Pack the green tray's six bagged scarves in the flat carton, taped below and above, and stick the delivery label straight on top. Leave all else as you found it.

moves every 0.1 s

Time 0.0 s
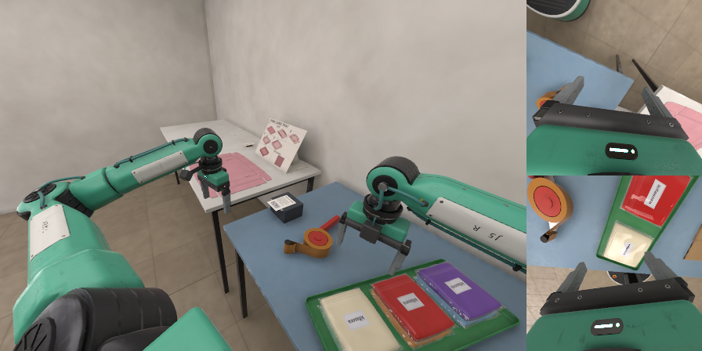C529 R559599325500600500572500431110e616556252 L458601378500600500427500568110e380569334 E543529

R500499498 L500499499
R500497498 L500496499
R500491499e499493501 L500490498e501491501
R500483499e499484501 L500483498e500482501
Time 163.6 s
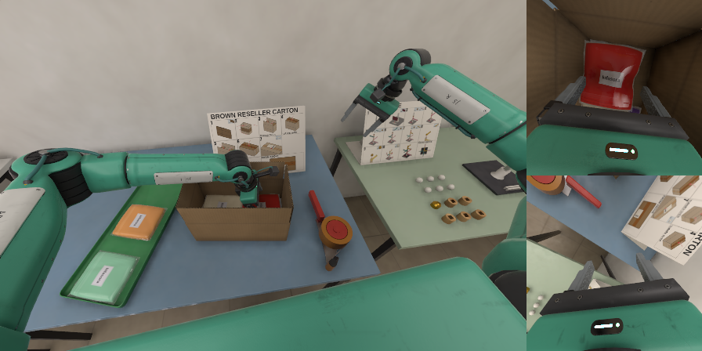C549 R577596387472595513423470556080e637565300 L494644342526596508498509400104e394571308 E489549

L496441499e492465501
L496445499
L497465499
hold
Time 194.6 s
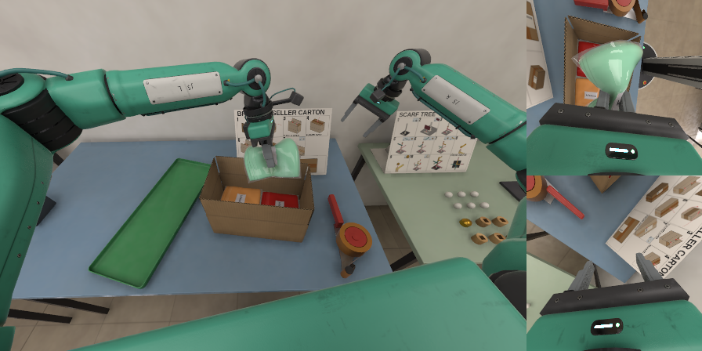C549 R577597387472595513423470556080e637565300 L504594340523595476487479403016e406538313 E489549

hold
hold
hold
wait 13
L498518499
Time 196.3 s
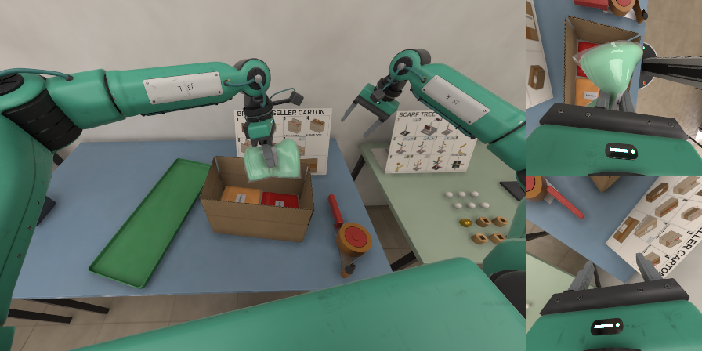C549 R577597387472595513423470556080e637565300 L504594340523595476487479403016e406538313 E489549

L498538499
L498546498
L498545498
L499545498
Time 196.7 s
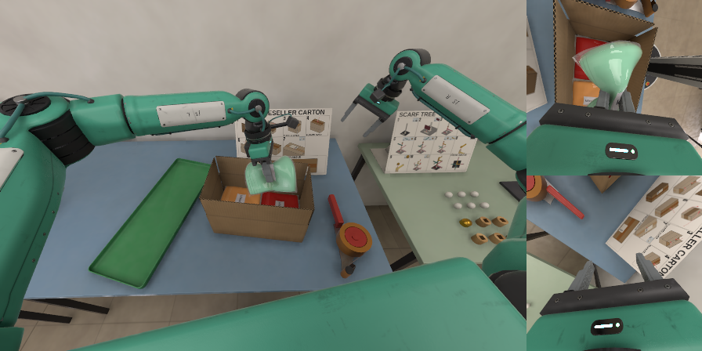C549 R577597387472595513423470556080e637565300 L503612339522594476487479403016e406548314 E489549

L500545498
L506543497e510522503
L512542497
L514540497501499500500
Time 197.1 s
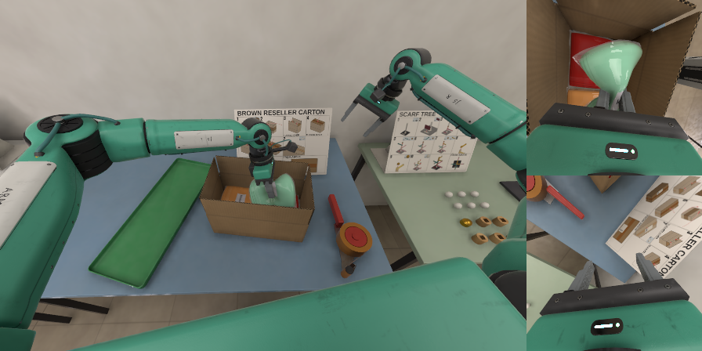C549 R577596387473595513423470556080e637565300 L506631339522594476487479403016e410558315 E489549

L512537498
L508531500
R495499495499501502528 L505526501
R480500479494504512500 L504525501
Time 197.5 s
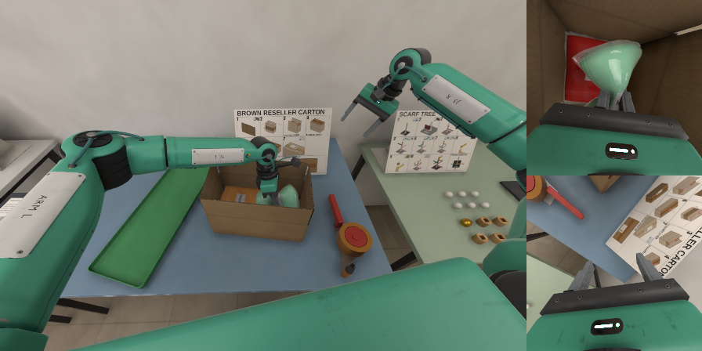C549 R576596386471595513423469556090e637565300 L510646339523595477487479403016e415567315 E489549

R465501461487508523500 L503523502501500500540
R458501452482511527500 L502513501503500499540
R458500452479513526500 L500503502507500499536
R459499454477513525500 L498498502508500499500
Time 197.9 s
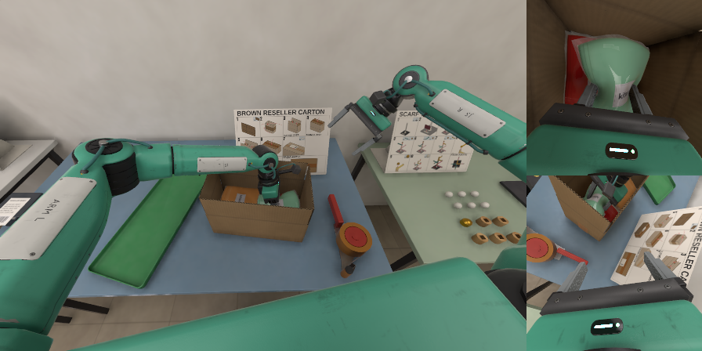C549 R559597368441580499446461575108e642567292 L511653340523595481487484402059e416570315 E489549

R461499457475513523500 L499497502508500499540
R464499459473513520500 L500498501505500499540
R466498461471512518500 L500496499502500500521
R468498463470511516500 L498484499500500500500
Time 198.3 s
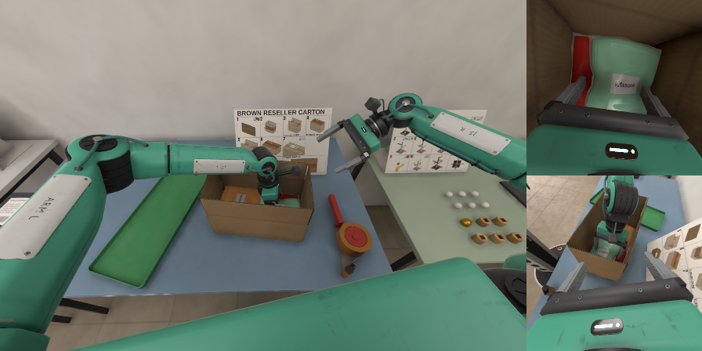C549 R544598352418556487472482594108e646569285 L511652341524596488487491401104e415568315 E489549

R469498464469511515500 L497469499
R470498465468511513500 L495453500e493471501
R472498466467510512500 L494443499
R473498468467509511500 L495439500
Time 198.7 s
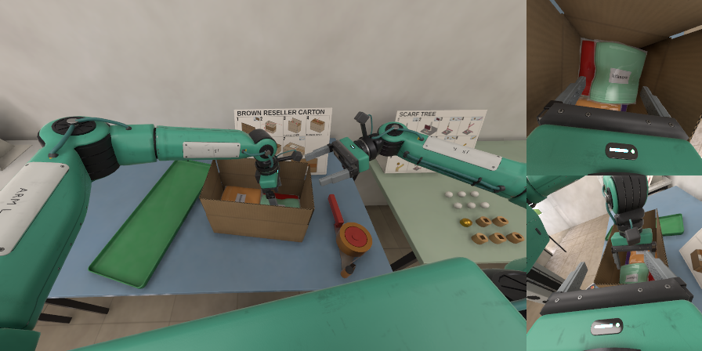C549 R531597337406529481488524596108e647571281 L510634341524596488487491401104e412557315 E489549

R476499472469507510500 L494440500
R485499483481504506500 L494439500499499500500
R495499493493502502500 L490442499498496499504
R499499498 L475456498492486498500
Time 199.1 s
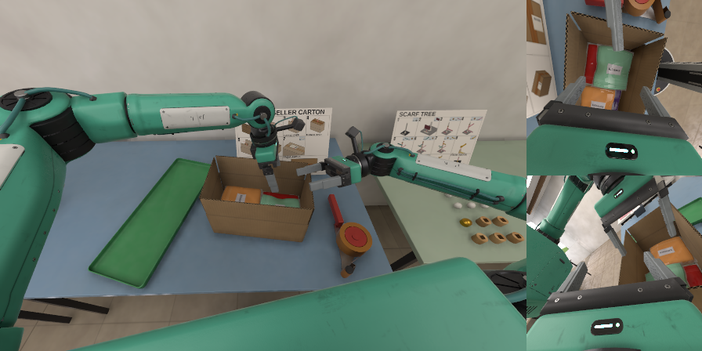C549 R524597330403514482491551586108e647573280 L507608342525596488490490401108e407544314 E489549

L460470497486475497500
L452481498482469495500e453501481
L452485498480468494500e452506478
L454487498479469493500e454511476
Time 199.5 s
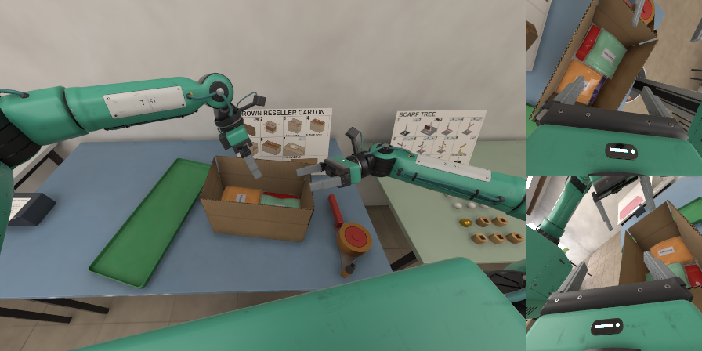C549 R524598330403514482491551586108e648573280 L488598342539590478530466411108e387543305 E489549

L457488498479470492500e457511474
L458488498478471491500
L458489499477471491500
L461496499476472491500
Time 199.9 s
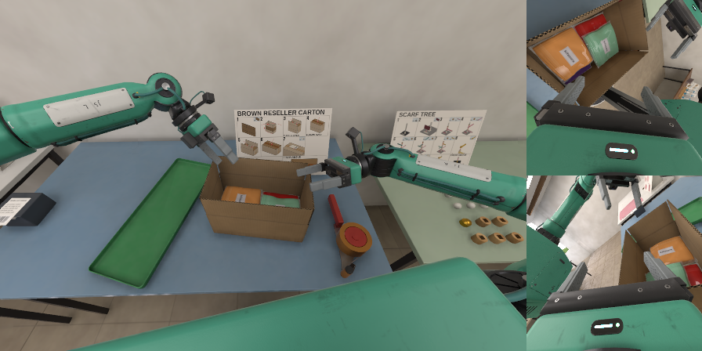C549 R525598330403514482491551586108e648573280 L470594342560575473556436448108e368548293 E489549

L463503499475473490500
L466509500474474490500
L466512501474475490500
L467514500474476490500
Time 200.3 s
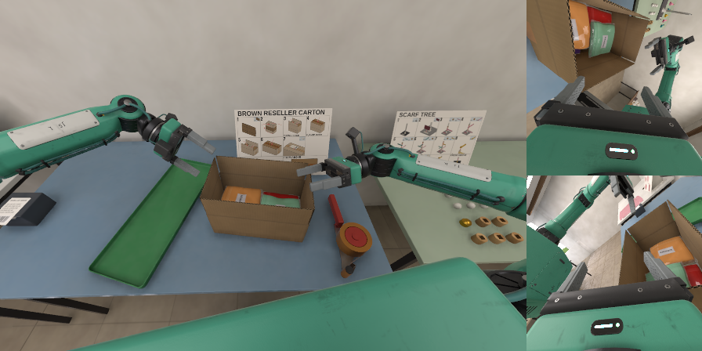C549 R525598330403514482491551586108e648573280 L455597342580555477556417500108e356557280 E489549

L467514501473476489500e481517472
Re499499503 L467514501473476488500
L466515502473476488500
L465515503474477488500
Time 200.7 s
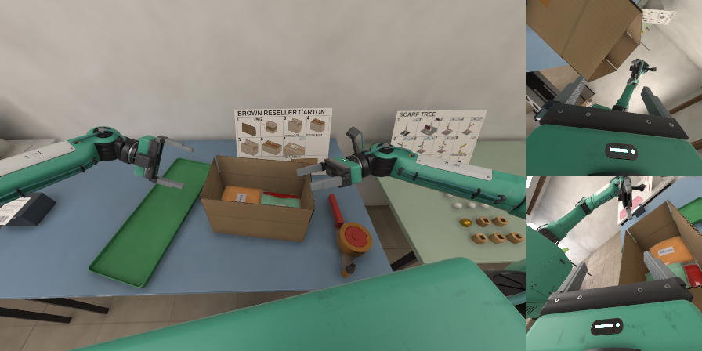C549 R525597330403514482491551586108e648572281 L441603343594533491533421552108e347564267 E489549

L464515504473477488500
R500499499 L464516504473477487500
L466515503475478488500
L479509501485486493500
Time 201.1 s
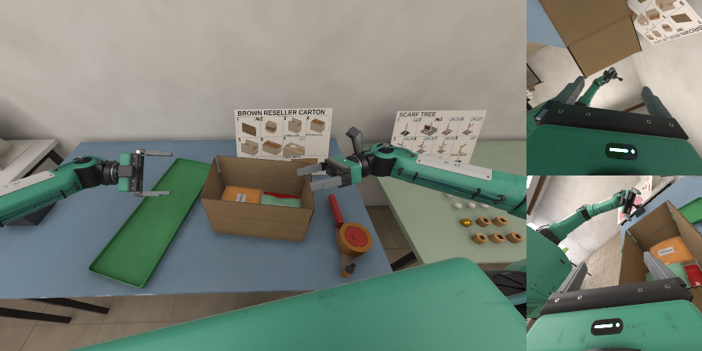C549 R525597330403514482491551586108e648572281 L426610345598516515496446584108e342570254 E489549

L493503500495495497500
hold
hold
hold
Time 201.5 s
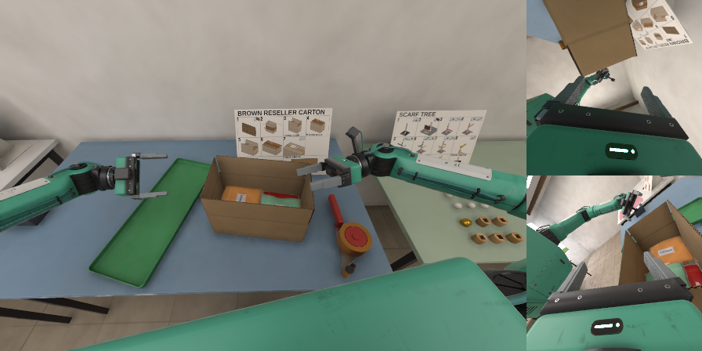C549 R525597330403514482491551586108e648572281 L424611346597514519491450586108e342570252 E489549

hold
R500499498 L500498497
R500499498
L500498498
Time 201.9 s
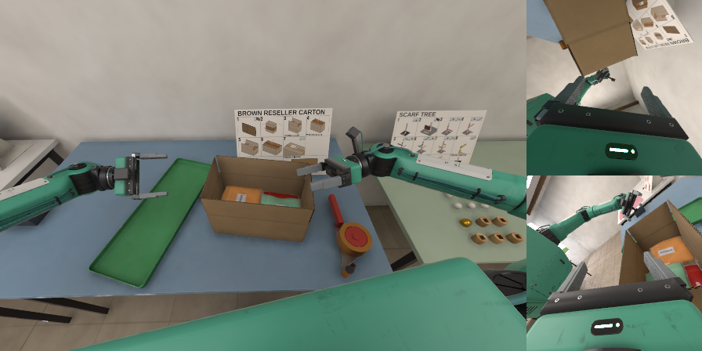C549 R525597330403514482491551586108e648572281 L424611345597514519491450586108e341570252 E489549

hold
hold
hold
B501502496
B502508483
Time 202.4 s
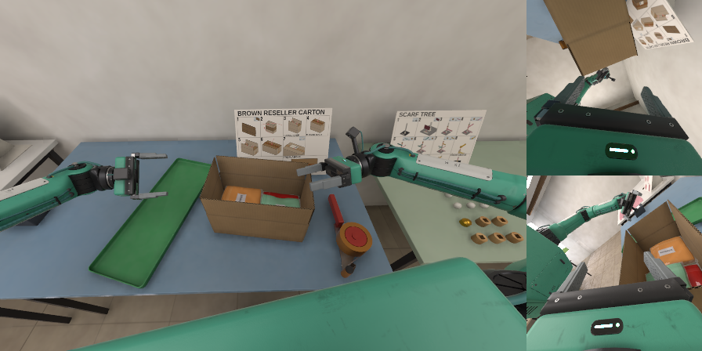C549 R525597330403514482491551586108e648572281 L424611345597515519491450586108e341570252 E489549

B505516466
B508523451
R498499499 B510528441
B510530436
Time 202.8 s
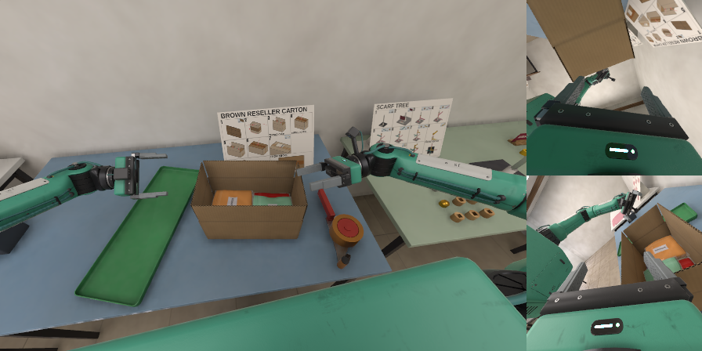C549 R525597330403514482491551586108e648572281 L424611345597515519491450586108e341570252 E489549

B510529438
B509525444
B507519457
B504512474
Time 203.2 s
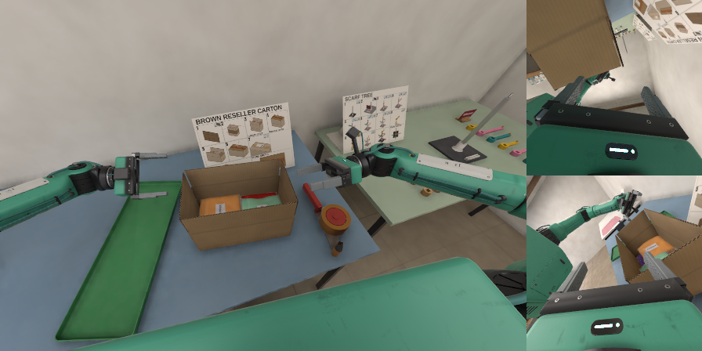C549 R525597330403514482492551586108e649572281 L424611345597514518491450586108e342570252 E489549

hold
hold
hold
hold
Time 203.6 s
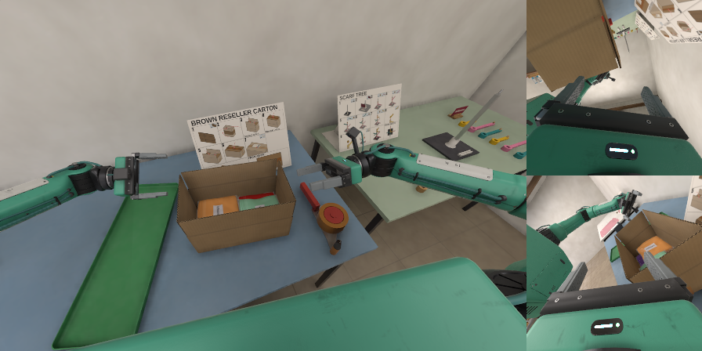C549 R525597330403514482491551586108e648572281 L424611345597515518491450586108e341570252 E489549

hold
hold
hold
hold
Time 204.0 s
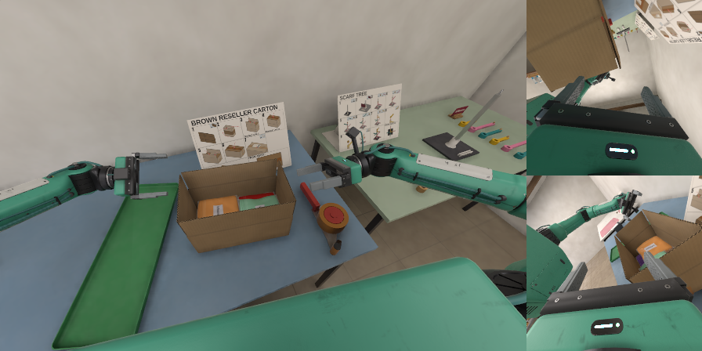C549 R525597330403514482491551586108e648572281 L424611345597514518491450586108e341570252 E489549

R502523500
R502544501 L502500499
R493539499 L512503502
R483521496501500500500 L522506504
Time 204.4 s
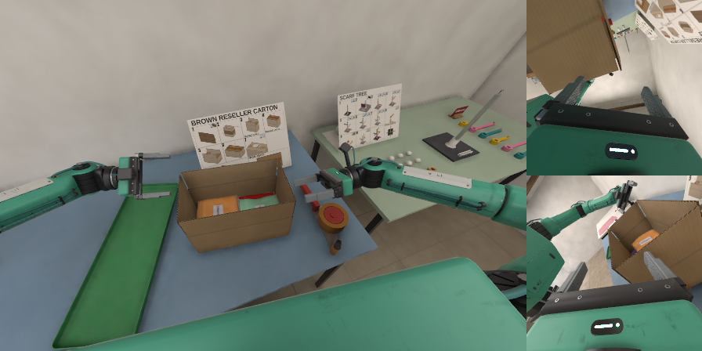C549 R523611330403514482491551586108e646578282 L427612346597514518491450586108e342571253 E489549

R477511494 L526507504
R475507494 L527507503501501500500
R475508494 L527507504
R476511494 L526510504
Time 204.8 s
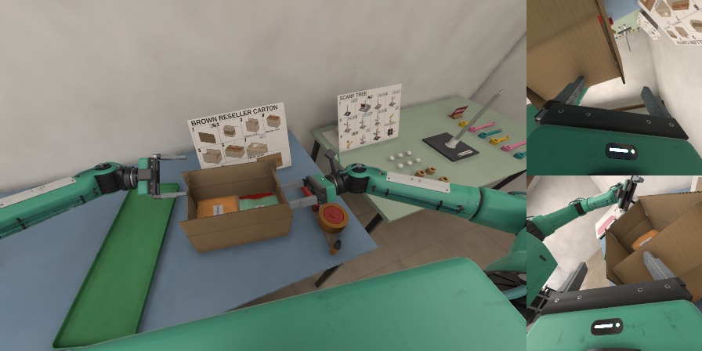C549 R512615328403514482491550586107e642584287 L438615348597514517492449586107e345574260 E489549

R479516495 L524516504
R482520496 L521521503
R488522497 L515524501
R493522498 L509524500
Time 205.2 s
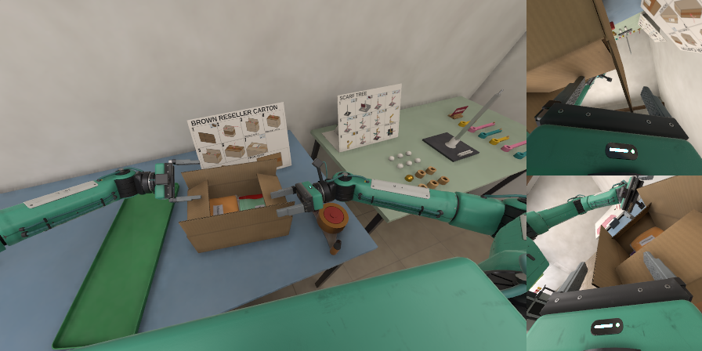C549 R505623327403513481490549586107e637591291 L446623349597514518492450586107e349580265 E489549

R497522499 L505523499
R499520500499501499493 L502522498501500501494
R500514503496501498500 L500515495503500502500
R500506505493501497489 L499506494507500502493
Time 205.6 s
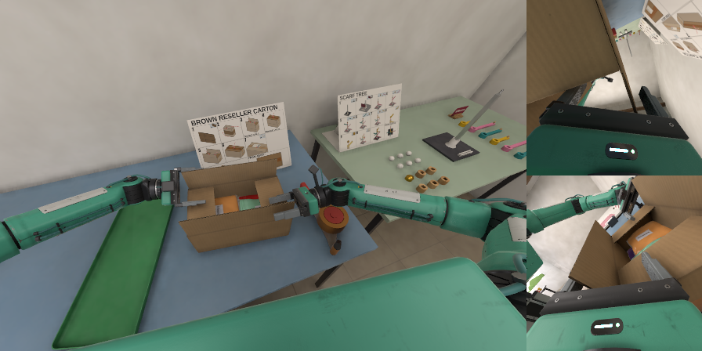C549 R504630327403514482491552585093e634596291 L448630349597514518492447585093e351584265 E489549

R500502506491501497500 L500503492508501502500e499500498
R500502506491502498494 L500502493508502503494e499499499
R500502507492502498500 L500502492507502503500e499501498
R500502506492501498493 L500502492507501502492e498502495
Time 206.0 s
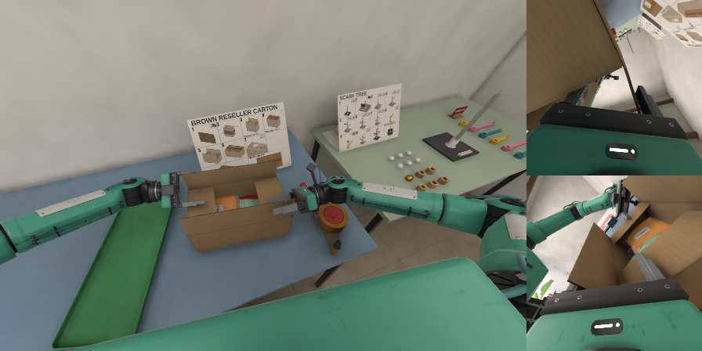C549 R504629330403514481494561579080e633595293 L448630347597514518494439579079e350584264 E489549

R500502508492502498500 L500502491508501502500
R500502508492502498490 L500502491508502502490
R500502508493502498500 L501502491508503502490
R500503508493502498490 L500504491507502502490
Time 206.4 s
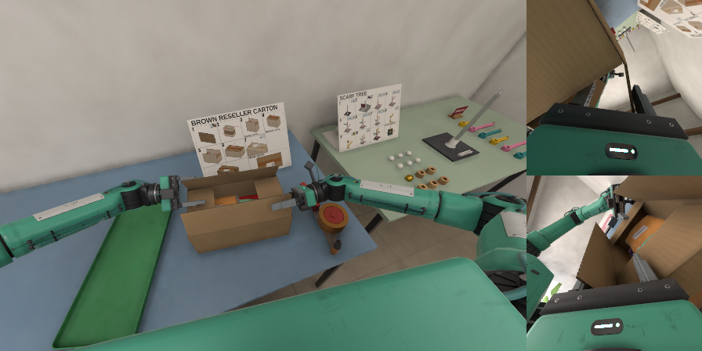C549 R503630332403513480495568573062e632595295 L449630344597514519496431572062e349585262 E489549

R500504509493503498490 L501504490507502502490
R500505508493503498500 L500505491506502502500
R500504506 L501504493504502501500
hold
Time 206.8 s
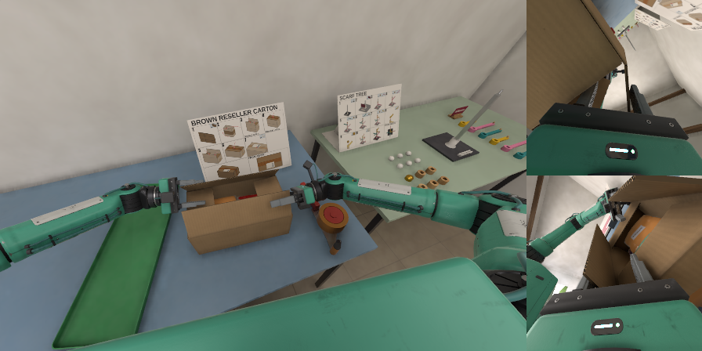C549 R503630333403513480496573568059e631595297 L449631343597514520496427568059e349586260 E489549

R501502504
R501502504499502498503 L501503495501502501503
hold
hold
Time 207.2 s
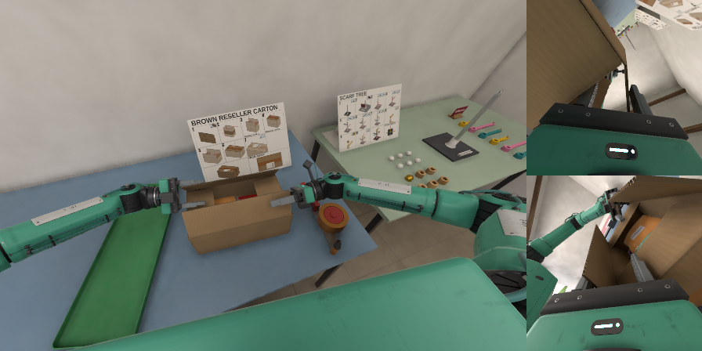C549 R503630334403514480496573568062e631595297 L449631343597514520497426568059e349586260 E489549

hold
R501504505497502499490 L501504494503502501492
R500505507495503498490 L501505492505503502490
R500506508494503498490 L501506492505502502490
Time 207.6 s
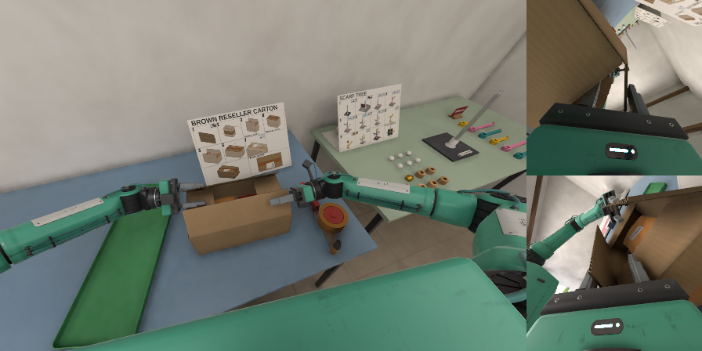C549 R503631335403514481498576565052e631595298 L449631342597514519498424565049e349587260 E489549

R501507507495502498490 L500506492504502502490
R501507508497502499490 L500507492503502501490
R502507507498502499490 L499507492502501501490
R502507507499501499490 L499507492500501501490
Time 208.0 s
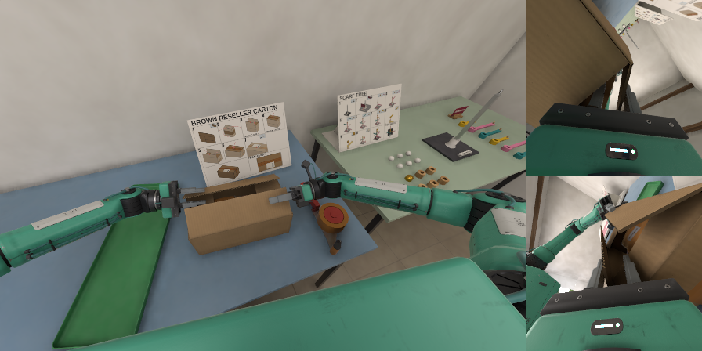C549 R503632337403513481498578562033e630596298 L449633340597514519499421562031e348588258 E489549

R503506506501501499490 L499507492499501500490
R503506506505501500490 L498507493495500500490
R503506506507500500490 L497506495492500499488
R503505505505500500490 L497505495494500500500
